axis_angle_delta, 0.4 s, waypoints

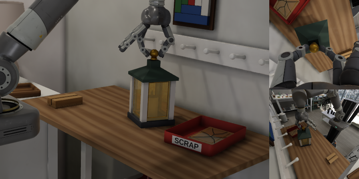R 700 1 283, 0 0 -100, -81 59 0, 33, tips 0 -29 176, 30 125 157, 0 27 178, -30 125 157. Camera -472 -1190 561, 65 72 -25, 75 -66 4

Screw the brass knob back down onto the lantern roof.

position: 0.0 0.0 0.0; rotation: 0.00 0.00 -1.00 29.3; gripper: 1.2; thumb: 0.0 2.4 -0.9; index: 0.0 -0.7 0.6; middle: 0.0 -3.4 -1.5; ring: 0.0 -0.7 0.6
